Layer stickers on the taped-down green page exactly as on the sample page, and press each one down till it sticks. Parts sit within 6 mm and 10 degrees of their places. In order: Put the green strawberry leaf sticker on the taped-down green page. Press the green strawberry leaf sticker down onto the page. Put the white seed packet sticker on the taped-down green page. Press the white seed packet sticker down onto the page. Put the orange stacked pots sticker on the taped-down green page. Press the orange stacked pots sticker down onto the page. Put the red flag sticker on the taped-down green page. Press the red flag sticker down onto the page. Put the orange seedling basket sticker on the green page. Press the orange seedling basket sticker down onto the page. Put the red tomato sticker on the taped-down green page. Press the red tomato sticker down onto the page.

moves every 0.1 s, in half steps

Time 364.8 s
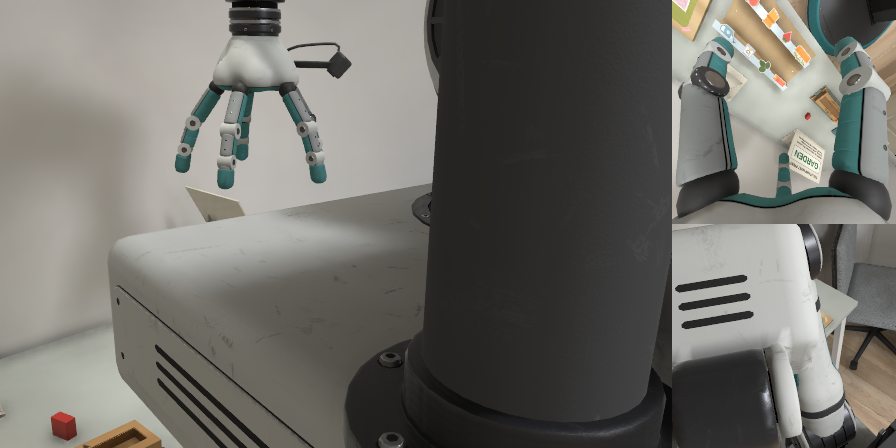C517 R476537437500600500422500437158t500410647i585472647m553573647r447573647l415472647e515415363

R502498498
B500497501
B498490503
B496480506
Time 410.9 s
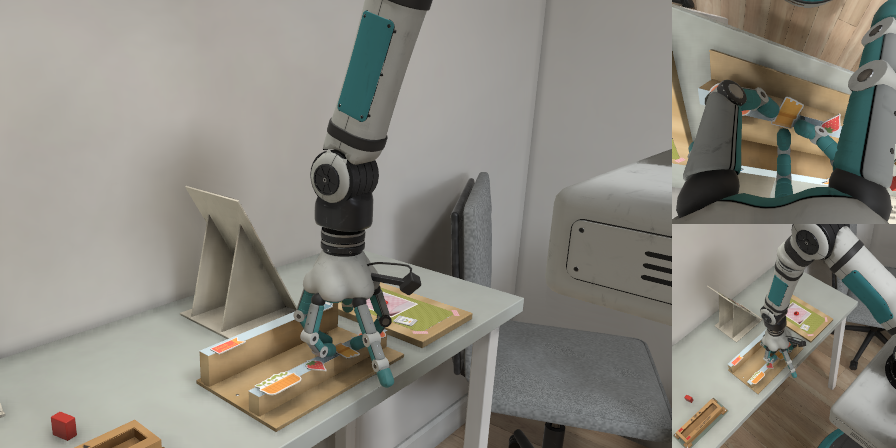C517 R503605448500600500402500479026t500477633i611464631m512516633r488516633l388463629e535449423

Rm497496500r503496500
Rm497496500r503496500
Rt500501500m499500500r501499499
Rt500503499i499500500m499499499r501499498l501501501
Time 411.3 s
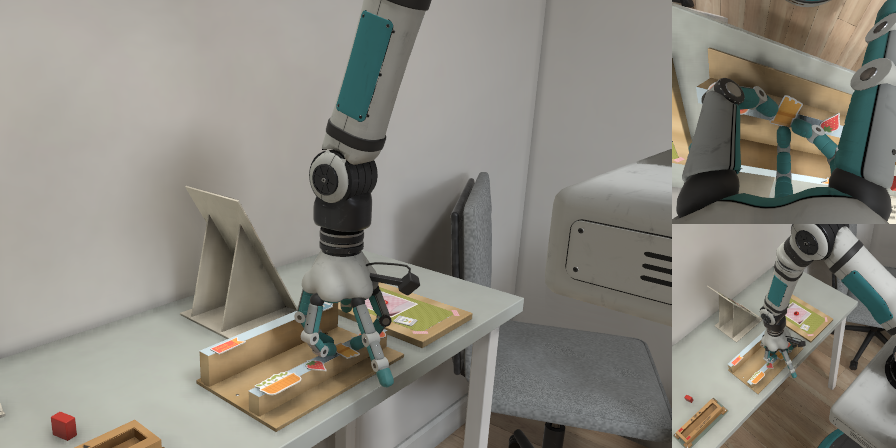C517 R503605448500600500402500479022t500476633i612464630m510514633r490513633l388463630e535449423

Rt500504498i496501503m499498498r502498497l504501504
Ri495502504m498497498r502498498l506502505
Ri497501502l506502505
Rr501499499
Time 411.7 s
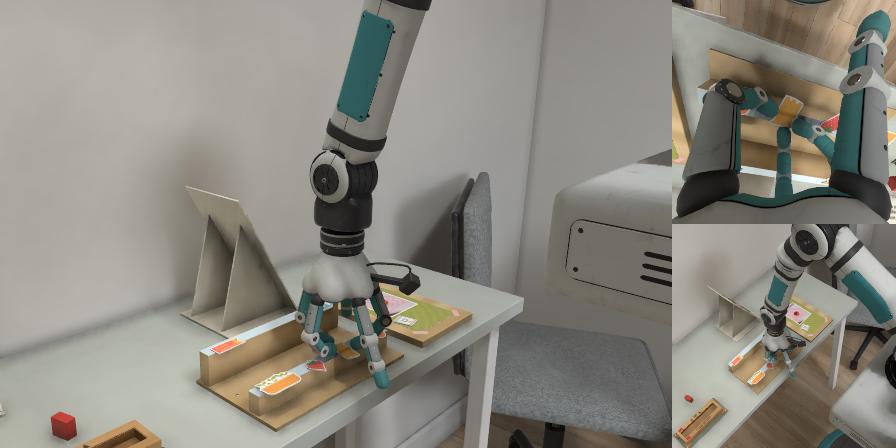C517 R503605448500600500402500479022t500477633i603467638m510514633r490513632l394465635e535449423

Rl504501503
Rl504501503
hold
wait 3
R502498501501500496500
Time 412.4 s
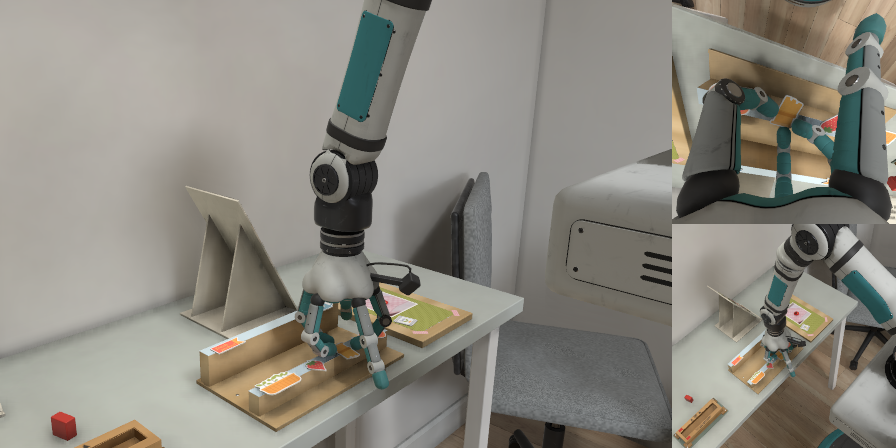C517 R503605448500600500402500479022t500477633i602467639m510514633r490513632l398467638e535449423

R500498500503500492500
R500498500504500489500
R500498500502500488500
R503496499m499498498r501500500
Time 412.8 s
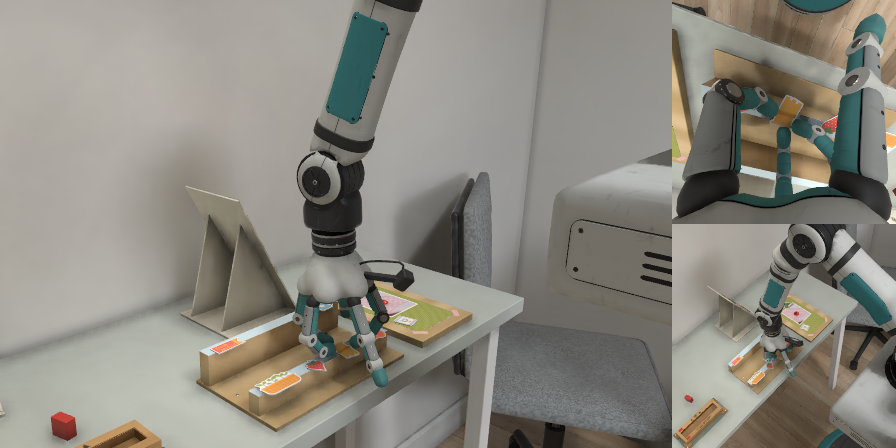C517 R503605448508600502402508479022t500477633i602467639m510514633r490513632l398467638e533450421

R502492501
R504488499501500504500
R504484499499500510500
R504478501498500512500
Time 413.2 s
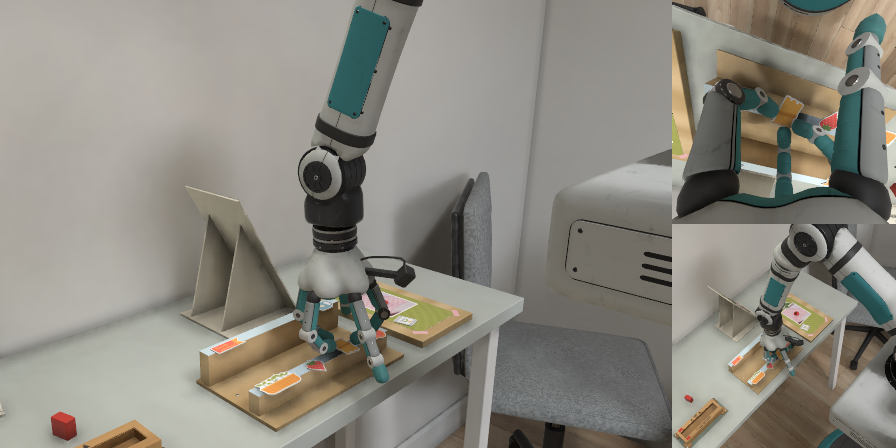C517 R503603448505600502402505479022t500477633i602467639m510515633r490513633l398467638e535448421

R503476503499500510500
R502484501498500506500
hold
R502498501499500502500
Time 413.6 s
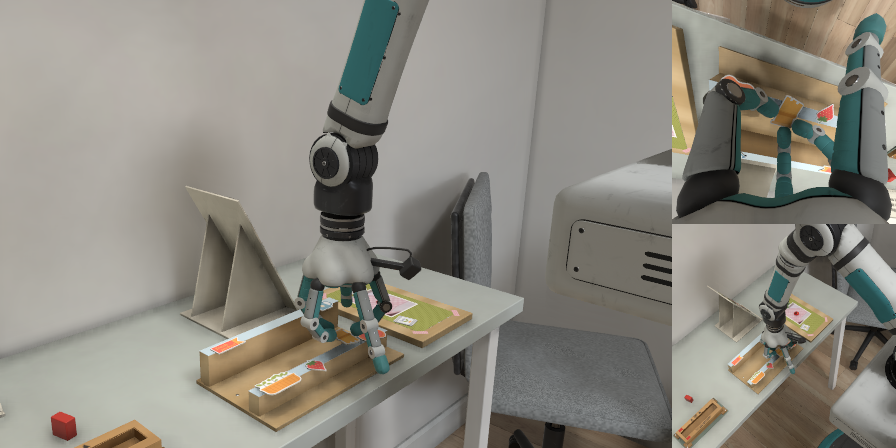C517 R503600448500600500402500479022t500477633i602467639m510515633r490513633l398467638e537445421

hold
hold
R515494518
R529492541
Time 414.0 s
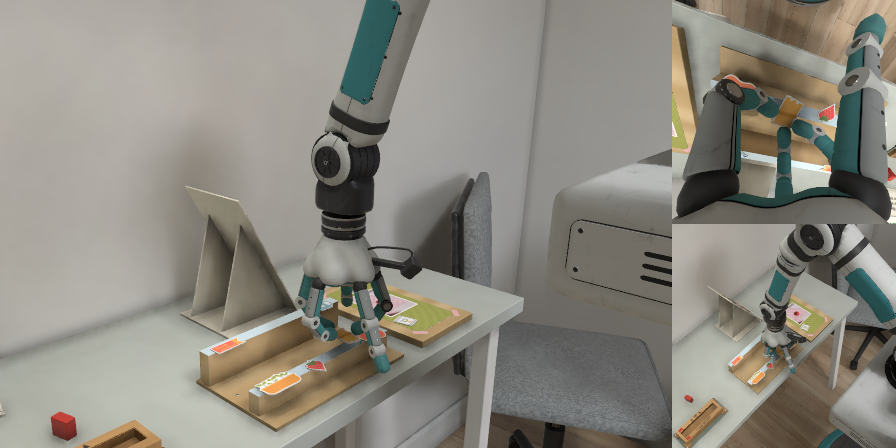C517 R504600450499600501402500479022t500477633i602467639m510515633r490513633l398467638e538445422

R541494562500504500500i505498496
R549496575500506500500t500502499i506498495m499498499l499500499
R555498583500506500500i506498495l498499498
R557498584500506500500i505498495l497499497
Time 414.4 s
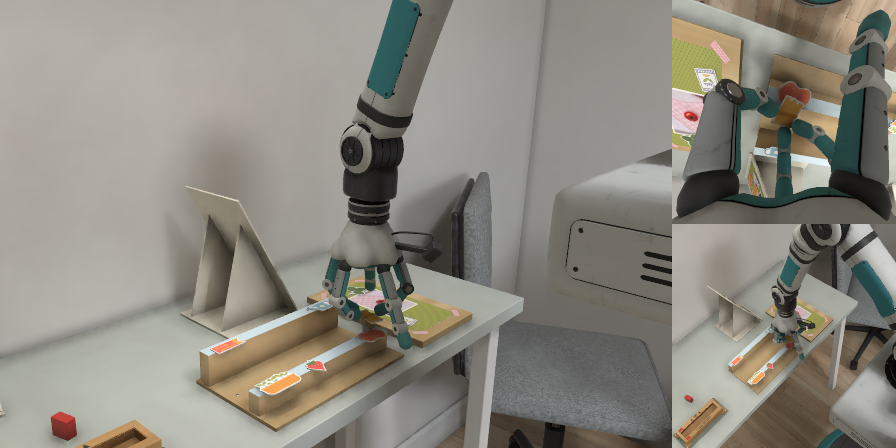C517 R513599466499600500402499483022t500477633i604466637m510515633r491513633l397466637e545446430

R555498583501506498500t500501499i505498495l496499497
R554498585501506498500
R554500585500508500500i505499495l497499498
R555502583500508500500
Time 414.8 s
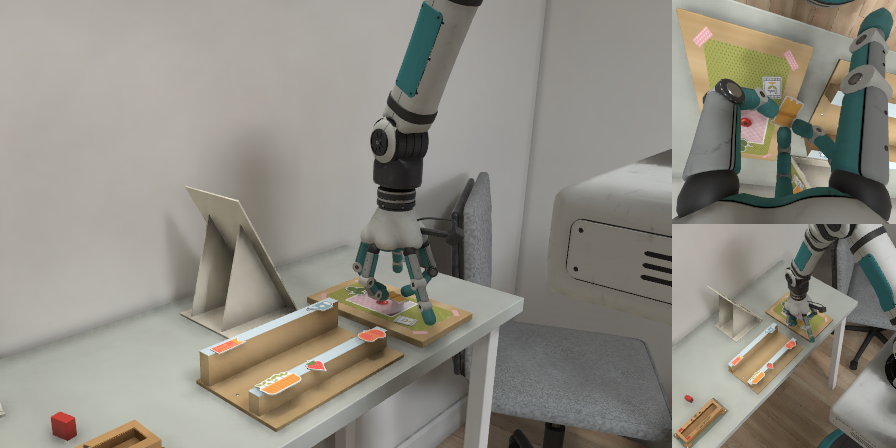C517 R525599484500600499401499488022t500477633i605466636m510515633r491513633l393465634e554449440

R552510580503506499500
R548522571503504499500i506498495l499500499
R532532549
R517536525500502500500
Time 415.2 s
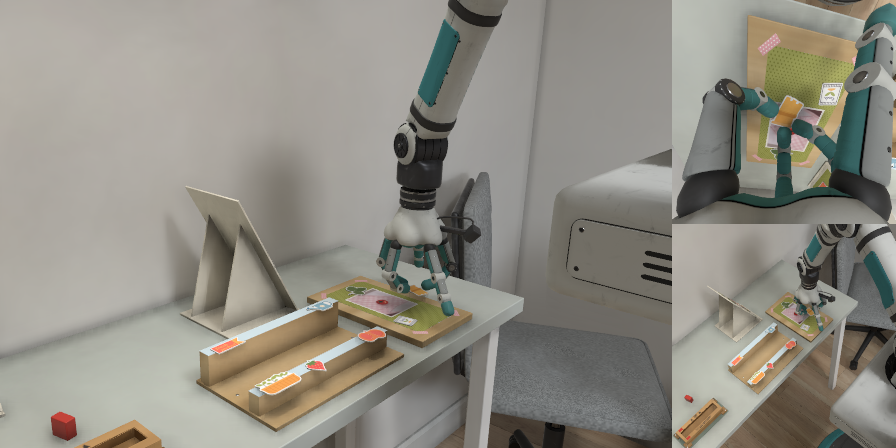C517 R535604500500600500400500491022t500477633i608465633m510515633r491513633l392465633e560457448

R506530508
R502522501
R501510498
hold
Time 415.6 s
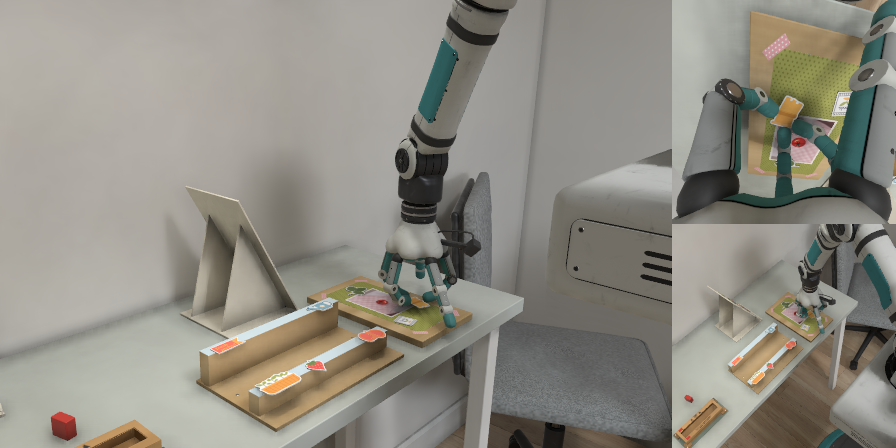C517 R535609501500600499400500492022t500477633i611464631m510515633r491513633l391465633e559461450

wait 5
R501498498
hold
hold
R498502499
R496504499
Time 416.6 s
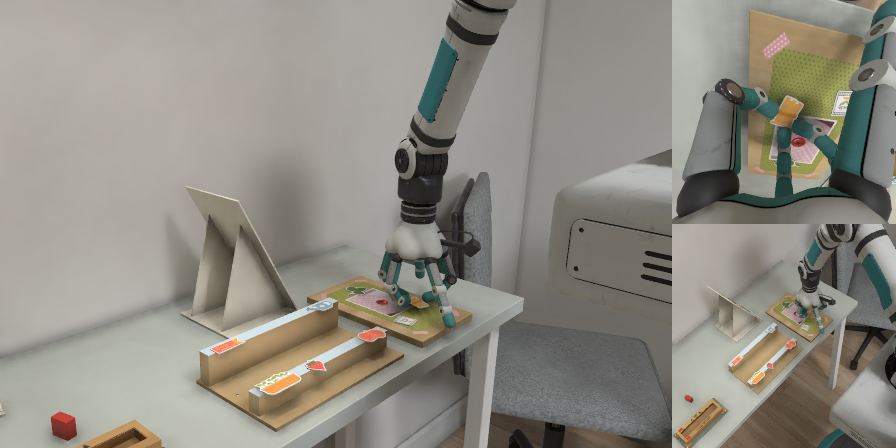C517 R535609501500600500400500492022t500477633i611464631m510515633r491513633l391465633e559462450

R499506497
R501508498
hold
hold
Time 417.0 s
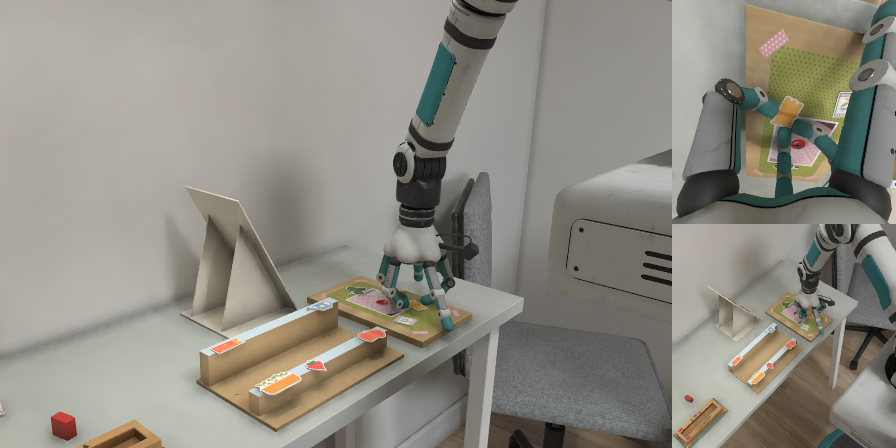C517 R535611501500600500400500492022t500477632i611464631m511514633r491513633l391465633e559463450

Rt500501500m499499500
hold
R501500498t500499500m500501500
Rm501501500r499501500
Rt500498500m501502500
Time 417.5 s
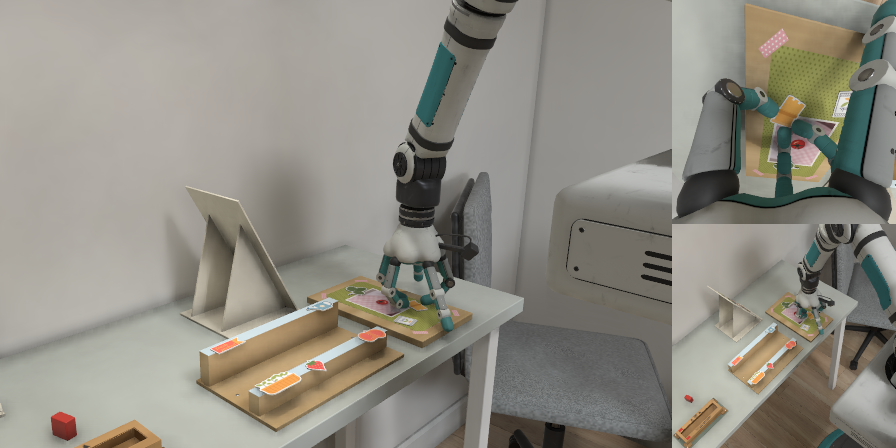C517 R534611501500600500400500492022t500477632i611464631m510514632r491513632l391465633e559463450

Rt500498500m502502500r498502500
Rt500496500m503504500r497504500
Rt500493501i501500499m506508501r494508501l499500499
Rt500493501m504506501r494508501l497499498
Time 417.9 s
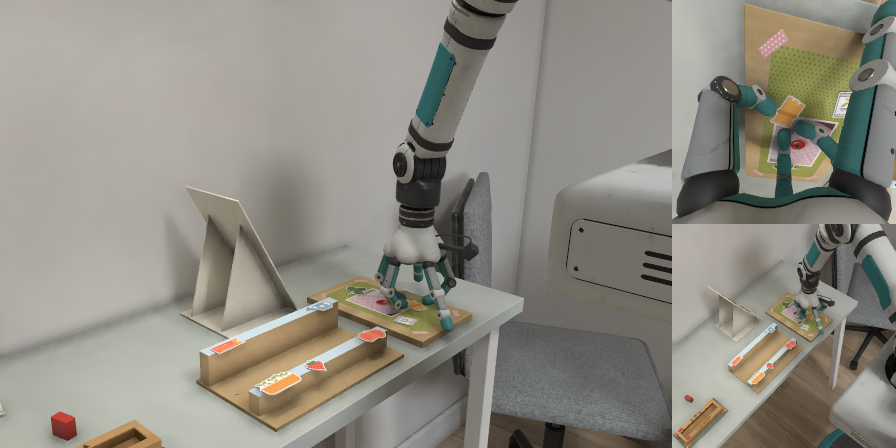C517 R534611501500600500400500492031t500473632i611464631m513518632r488517632l391465632e558463450

Ri502499498m503504501l497499497
Rt500499500r498502500l497499497
Rt500503500
hold
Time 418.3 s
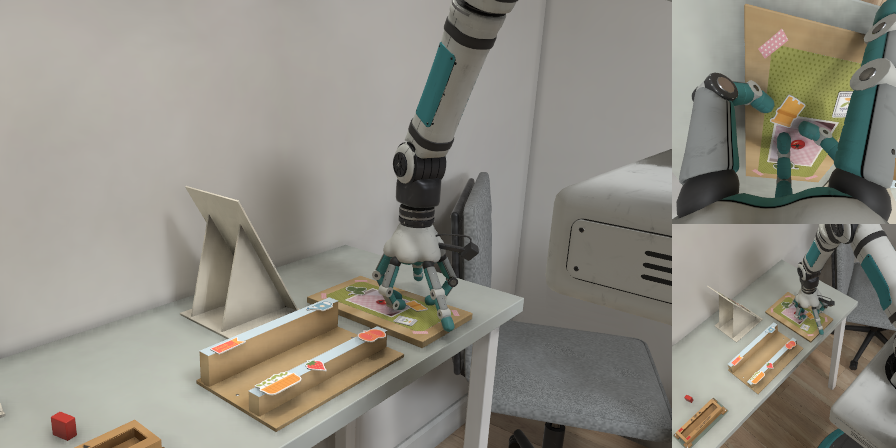C517 R534611501500600500400500492040t500470632i612463630m516521632r484521632l391465632e559463450

hold
Rm500499500
Rl497499497
Ri499500501
R503496499501500509500l498499498
R503494499501500517500i499501501
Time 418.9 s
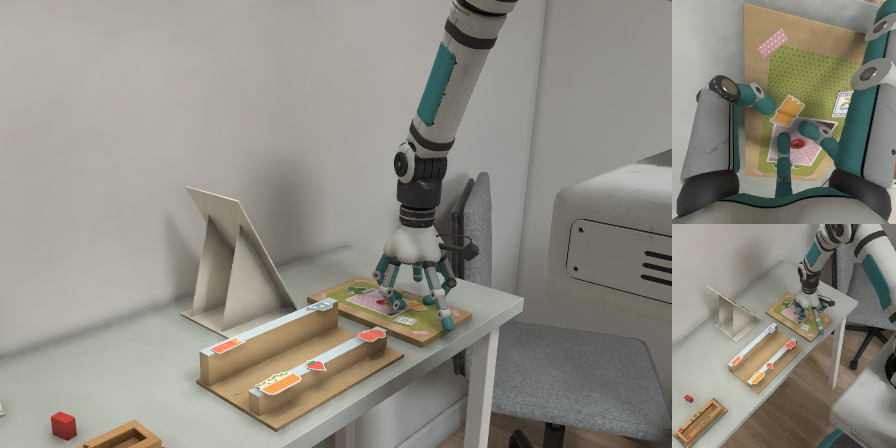C517 R534611501497600500400497491037t500472632i612463630m515521632r484521632l391465633e559462450

R504494499499500516500t500501500i501500499m500501500
R504494501499500510500t500501501l496499496
R502496501500500506500
Rl497499498
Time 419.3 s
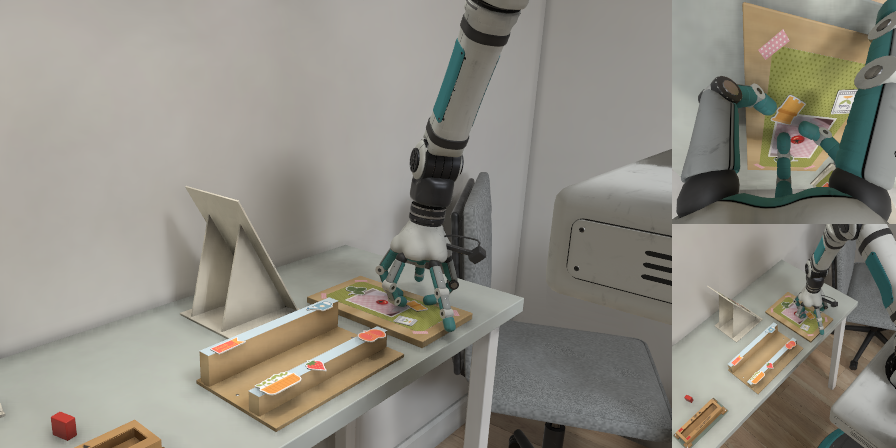C517 R535610501489599500401489491037t500473633i613463629m515521632r484521632l391465633e562461451

hold
Rl496499496
Rl497499497
R501496498
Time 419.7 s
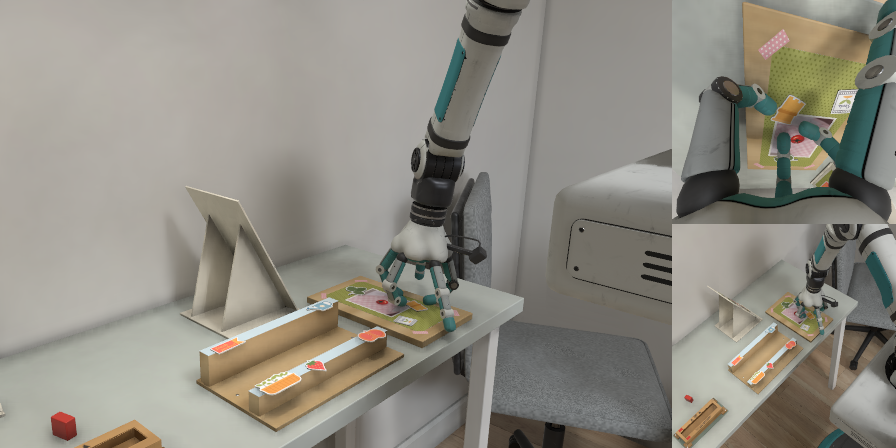C517 R535610501488599500401488492037t500473633i613463629m515521632r484521632l388464630e563461451

R503494499501500498500
R516492503503500484500
R529492507505500472500
R529496507507500473500
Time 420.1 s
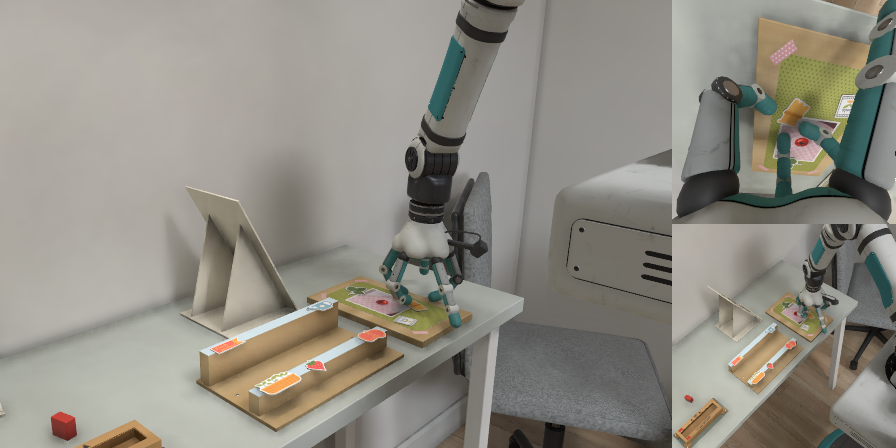C517 R538609502499600501400499491037t500473633i613463629m515522632r484521632l387464629e561460450

R522502505505500478500
R512508502502500488500
R504512501
R502514501
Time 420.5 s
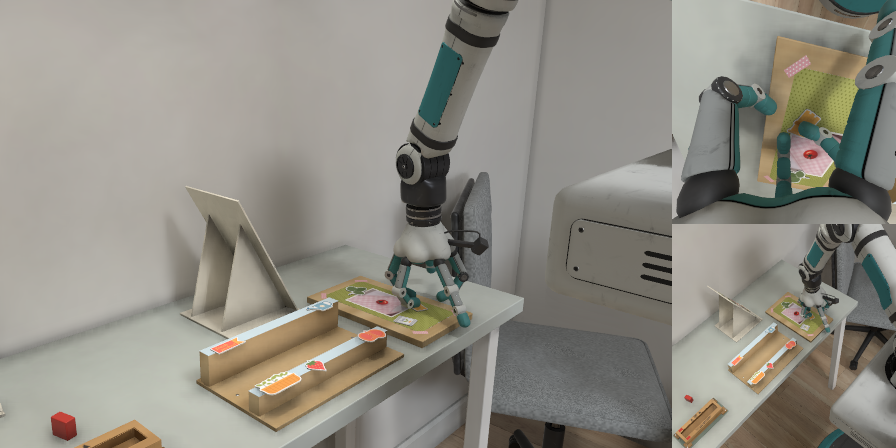C517 R541610503509600503401509491037t500473633i613463629m515521631r484521632l387464629e559462450

R503516499m500501502
Rm500501502
R504514499m500503504
Rm500503505r500501502
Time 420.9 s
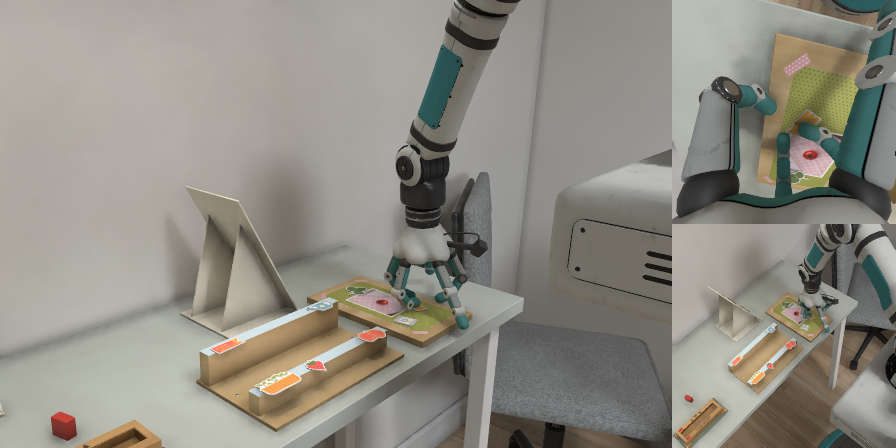C517 R541611503508600504401508491035t500473633i613463629m516519629r484520631l387464629e559463451

R505510497m500504506
R505504497r500502503
R504498499m500505506
R504490499r500502502
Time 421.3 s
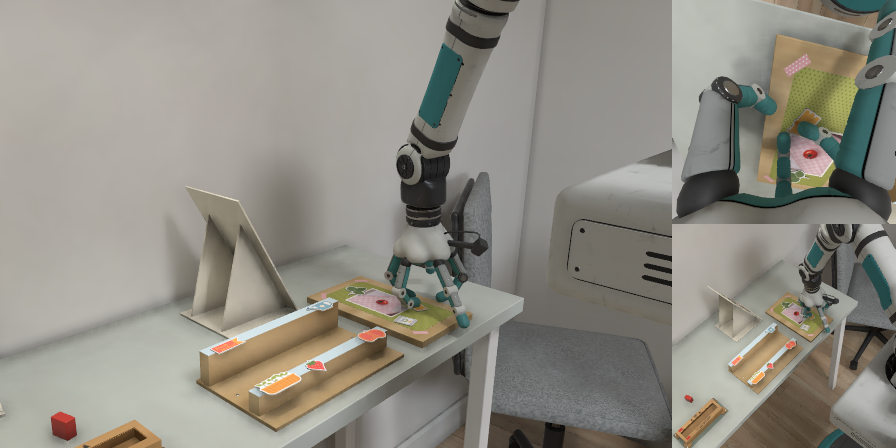C517 R541610503508600503401508491036t500473633i613463629m515520631r484521633l387464629e559462450

R503482499m501505505
R503484499r500500499
Rm500499499
Rm500498497
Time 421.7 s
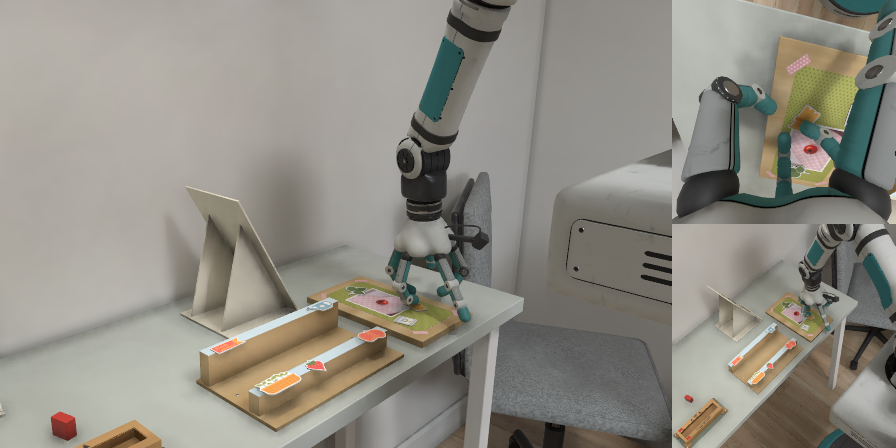C517 R541608503509600504401509491039t500473633i613463629m516523635r484522633l387464629e560460450

hold
R501496498t500502500m498496499r501498500
R499478496t500501499m500499499r500499499
R492456491502502501500t500505497i498501502m497495497r503496498l502500502
R469448473502510501500t500501500i500500499m499498500r501499500l500499500
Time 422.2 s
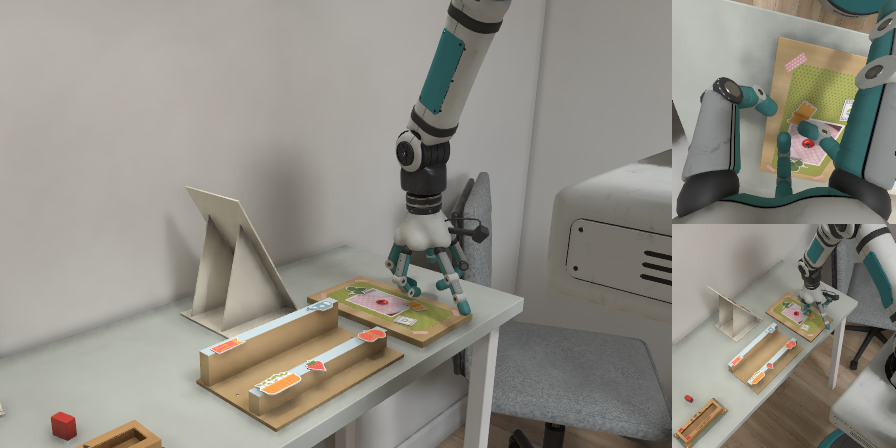C517 R540603502509600504401509492034t500475632i613463629m514520632r485520632l387463629e560456448

R442456451499518502500t500501500i500500499m499499500r501499500l501500500
R428474438499524502500t500506497i497501502m496495497r504495497l502501502
R423490434499528504500t500501500i501500499m500499500r501499500l499500499
R421496434499528504500t500503498i501500500m498497498r502497498l501501501
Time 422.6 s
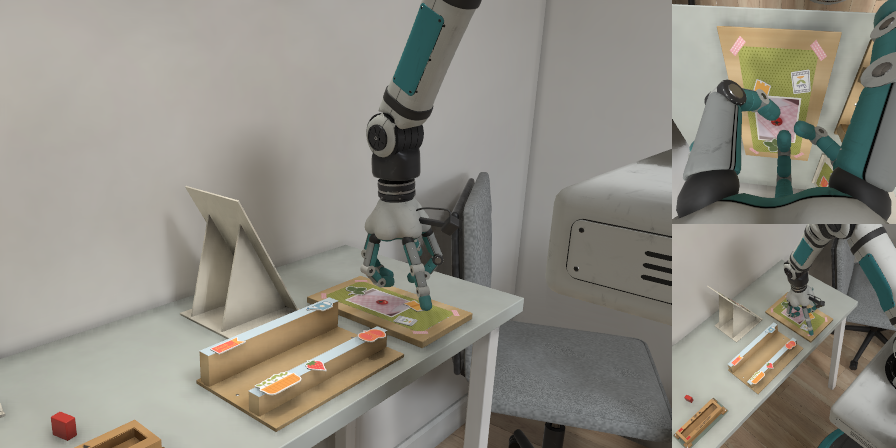C517 R525597490508600503401507509025t500480630i611464630m512516631r488517631l388464630e552451440

R421498434499528504500t500498502i502499499m502502502r499501502l499500499
R421498434501530504500r499501502
R421498434500530506500t500498502m501502502
R423500435498528506500
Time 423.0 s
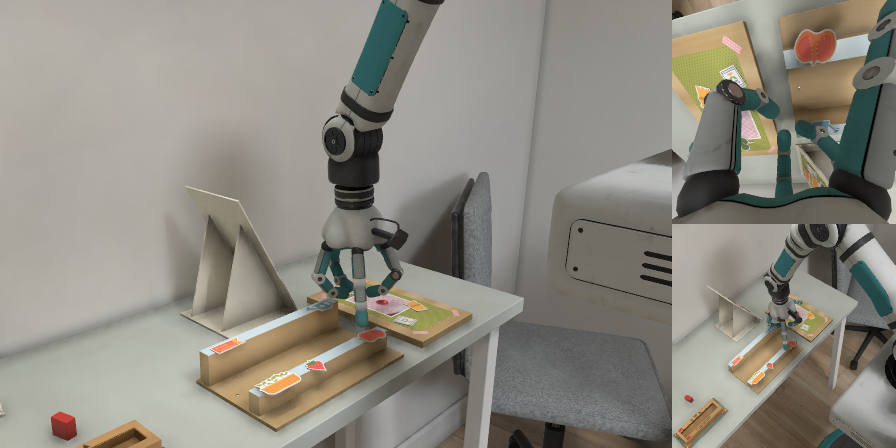C517 R508597475506600502405505531028t500478632i613463629m513518632r487518632l388464630e543450432

R423500435499528504500
R421498434501528504500
R423498435500528506500
R423498434498530506500
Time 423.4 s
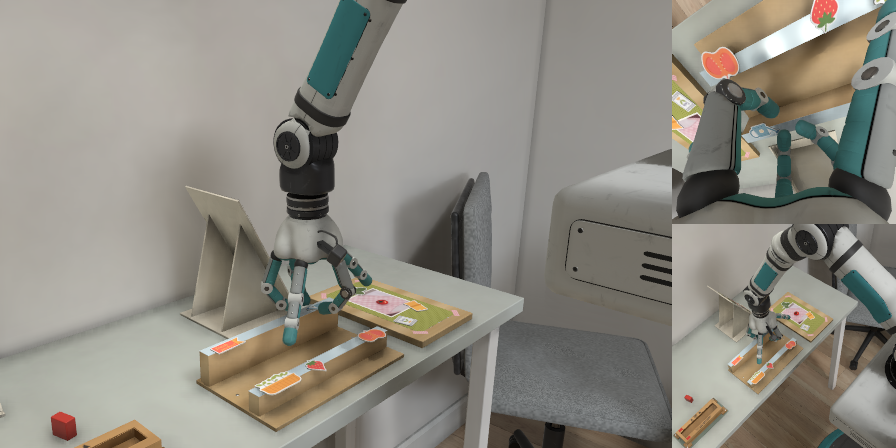C517 R490597461503600501414502551028t500478632i613463629m513518633r487518633l388464630e534451424

R423498434498528506500
R422498436499522504500
R424498437499518504500
R436500445
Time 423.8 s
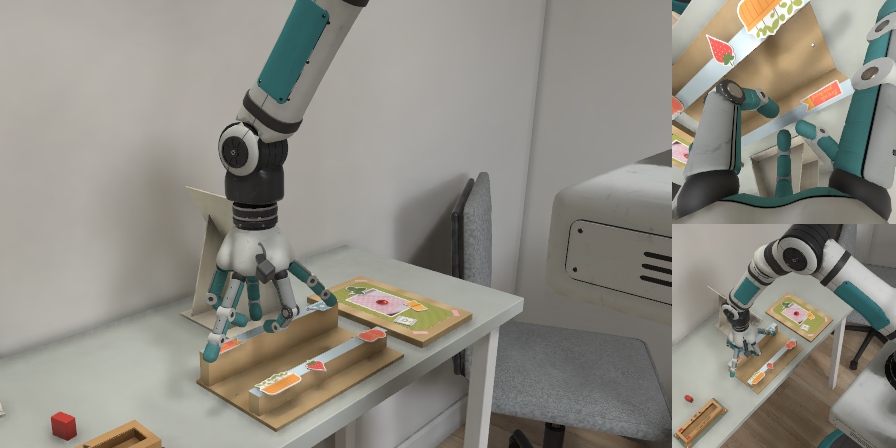C517 R472597446501600500425500566028t500478632i613463629m513518633r487518633l388464630e526454415

R449500458499502502500
R465502472
R481504481
R492502491
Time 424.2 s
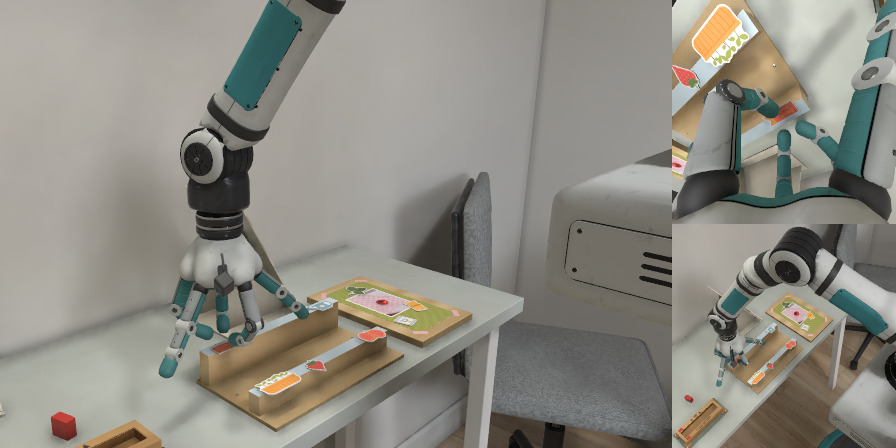C517 R463598439500600500426500567028t500478632i613463629m513518633r487518633l388464630e522457411

R499498497
hold
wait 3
R504498501
hold
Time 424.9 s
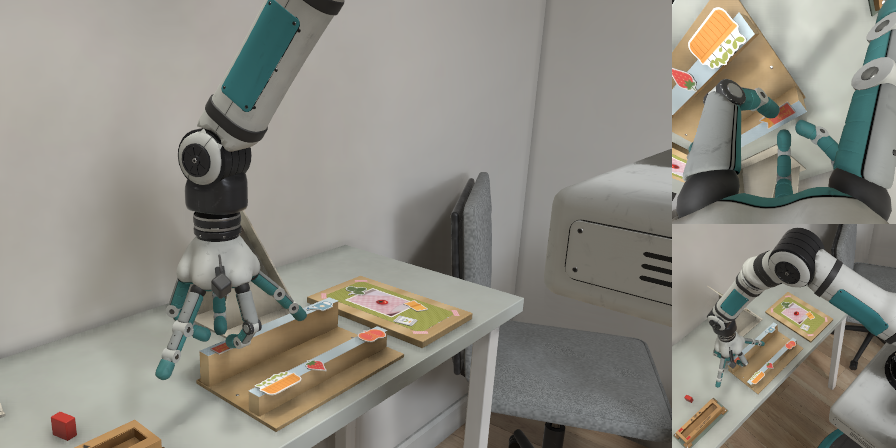C517 R463598439500600500426500567028t500478632i613463629m513518633r487518633l388464630e522457411

R504498501
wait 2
R504504501
R503512503
R503512503
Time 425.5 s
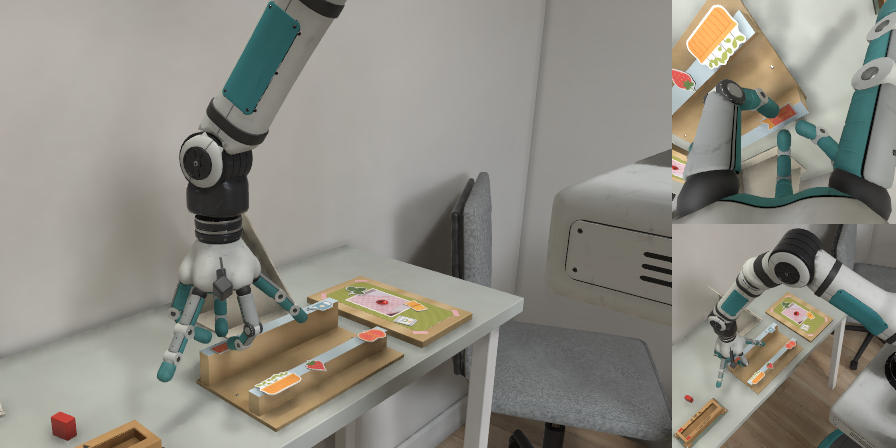C517 R463600439500600500426500567028t500478632i613463629m513518633r487518633l388464630e522458411

R504508501
R504504501502502501500
hold
hold
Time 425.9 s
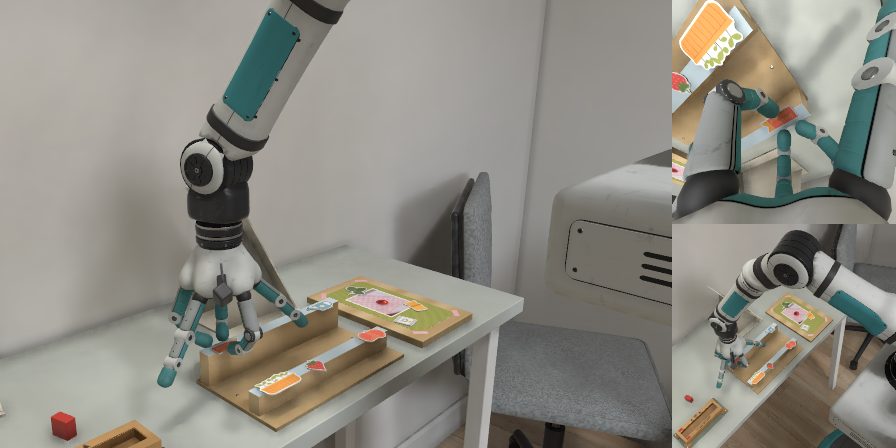C517 R463601440500600501426500567028t500478632i613463629m513518633r487518633l388464630e521459411

Rt500502500m499499500r501499500
Rt500505500m497496500r503496500
hold
Rt500504500m497496500r503496500
Rt500499500m497496500r503496500
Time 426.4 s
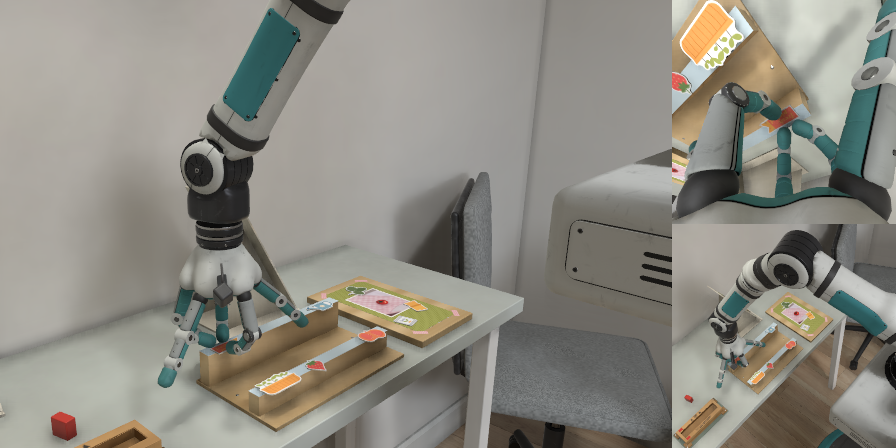C517 R463601440500600501426500567019t500482633i613463629m510514632r490514632l388464630e521459411

Rt500499500m497496500r500499500
Rt500502499m500500499r500499499
Rt500505497i497501502m500499498r501499498l504501504
Rt500504498i495502504l506502505
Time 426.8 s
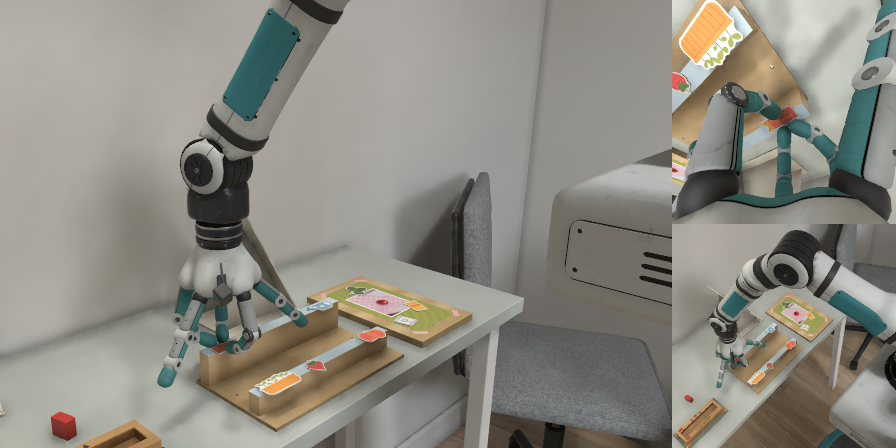C517 R463601440500600501426500567018t500481633i612464630m509513632r491514632l388464630e521459411

Ri494502505r501497499l506502505
Ri494502505l505502504
Ri494502505l506502505
Ri494502505l506502504
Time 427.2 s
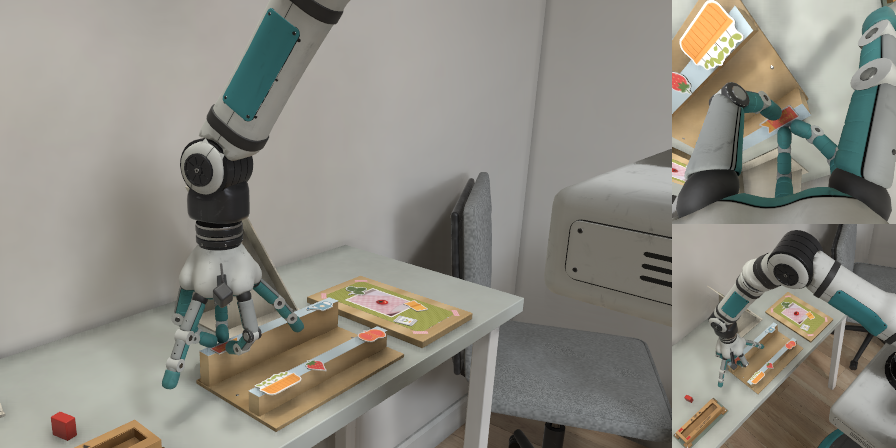C517 R463601440500600501426500567018t500482633i604466636m509513632r491514632l395466636e521459411

Ri494502504
Ri497501502
Rr500497498l503501502
Ri498501501
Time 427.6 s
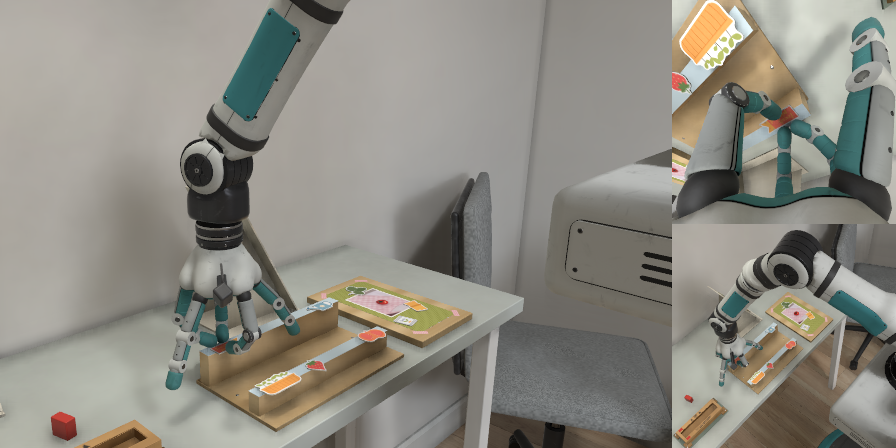C517 R463601440500600501426500567018t500482633i599468640m509513632r491514632l401468640e521459411

hold
hold
R502498501495500496500
R502498501492500493500
R502498501490500491500
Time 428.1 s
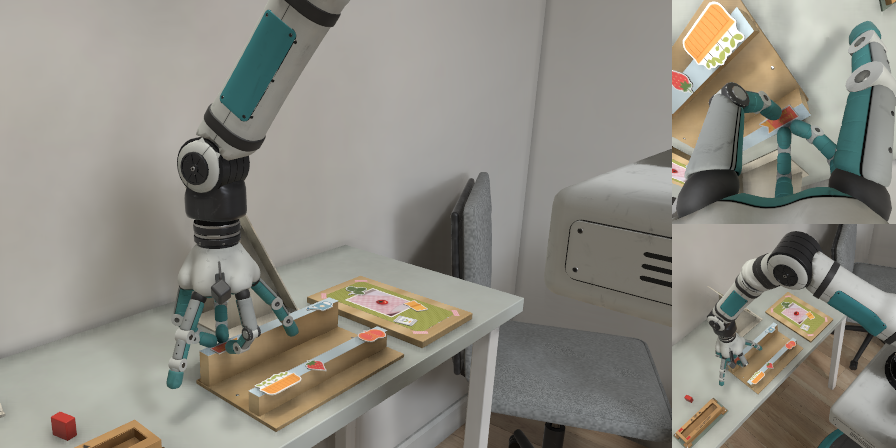C517 R463601440503600498426504567018t500482633i597469641m509513632r491513632l403468641e521460412

R502496501491500489500
R502494501494500494500
R502492501
R503488499504500506500m499499500r501499500
